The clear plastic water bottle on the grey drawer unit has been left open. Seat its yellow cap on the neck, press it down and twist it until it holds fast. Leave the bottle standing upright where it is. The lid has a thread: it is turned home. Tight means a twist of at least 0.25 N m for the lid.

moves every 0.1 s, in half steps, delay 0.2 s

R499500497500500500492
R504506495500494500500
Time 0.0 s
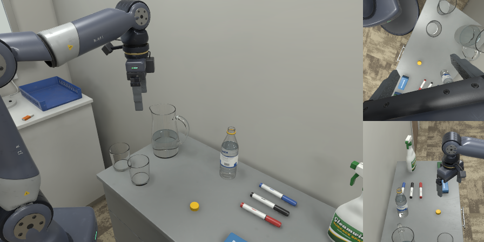C530 R472584420500600500497500600110e411535361

R512518493500484500487
R527542484500466500500
R544568477500446500492
R556584471500434500500
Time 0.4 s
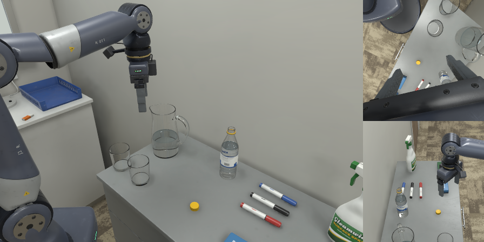C530 R475589419500600500484500599094e412535362

R560588471500428500492
R561590469500426500500
R561592469500424500492
R560594471500424500500
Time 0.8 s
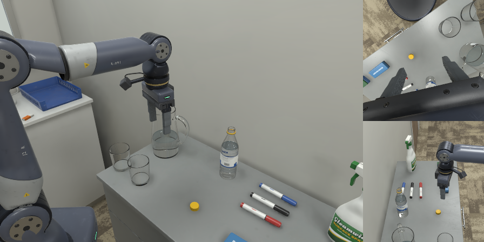C530 R488608413500600500437500577078e419536365

R558592472501426498492
R555596473501424498500
R551598473501424498492
R546602478500424500500
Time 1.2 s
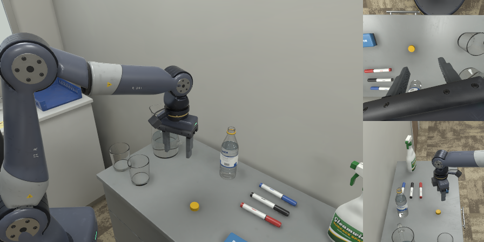C530 R499626407500600500408500538062e428538368

R541602480500424500500
R529598485501430498500
R517588488501440498500
R508570493501452498500
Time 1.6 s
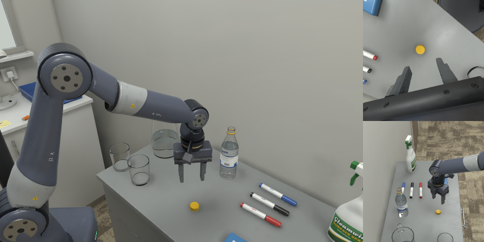C530 R510652403500600500403500476054e445546374

R504544497501468498500
R501520498500484500500
R499508497500494500500
hold
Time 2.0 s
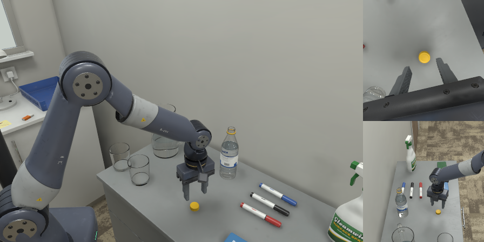C530 R511663402500600500412500452054e451550376

hold
R498496499
hold
hold
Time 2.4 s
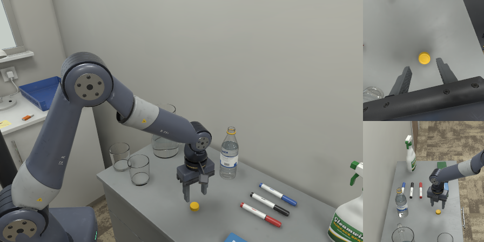C530 R511663402500600500413500452054e451550376

R496496498
hold
hold
R499502497
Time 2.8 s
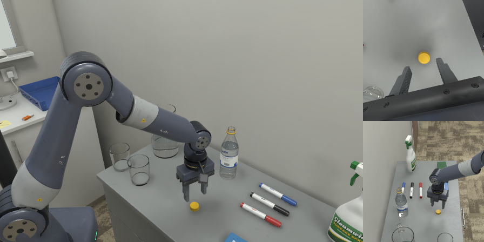C530 R511663402500600500412500452054e451550376

R499520497
R496538498
R498550499
R498552499500500500492
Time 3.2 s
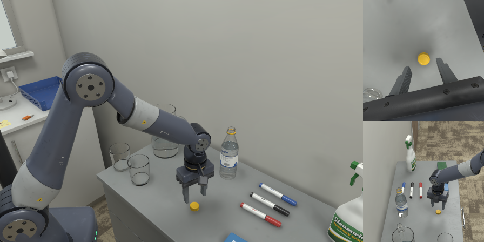C530 R511667402500600500412500452054e453552377

R496540498
R496524498
R499510497
hold
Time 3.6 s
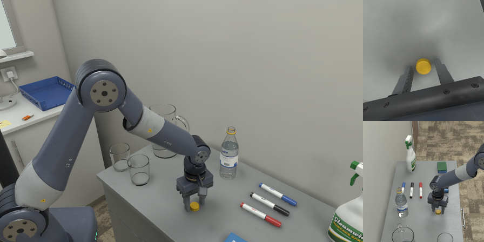C530 R510676402500600500412500452046e457555378

R499500497500500500474
hold
hold
hold
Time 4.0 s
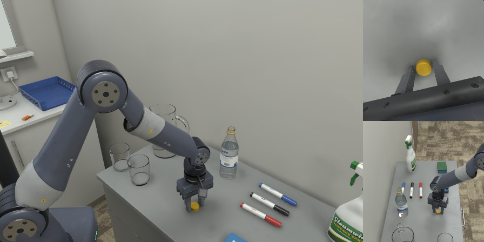C530 R511677402500600500413500452034e458556379

hold
R498500499
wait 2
R498496499
R498482499e500484500
R498464499e500466500
R499452497e498454499
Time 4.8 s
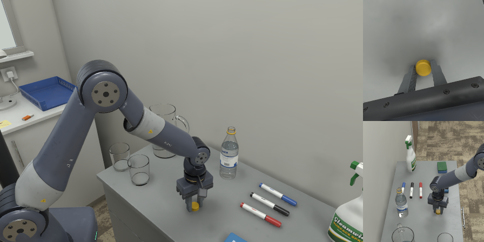C530 R510675402500600500412500452031e457554379

R499446497e495452497
R499452497e496456498
R498458499e500458500
R498462499e502460501
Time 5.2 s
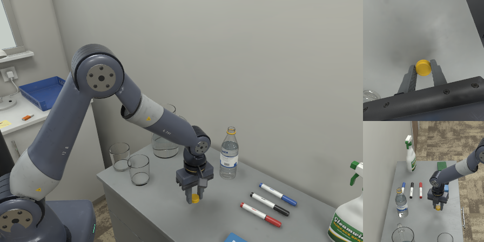C530 R510664402500600500412500452031e457544378

R500468500e505464503
R499484497e505480503
hold
hold
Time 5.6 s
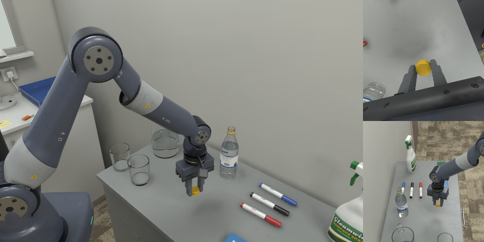C530 R510658402500600500412500452031e458537379

hold
hold
R500484500501494498500
R501466503501484498500
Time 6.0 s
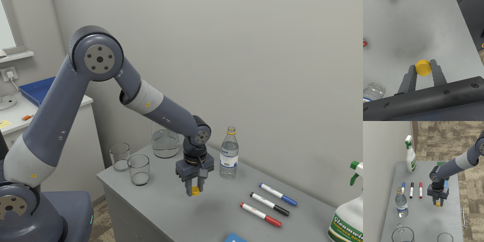C530 R510658402500600500412500452031e458538379

R504440506500470500500
R511418514500458500500
R518404527500450500500
R528400538500446500500
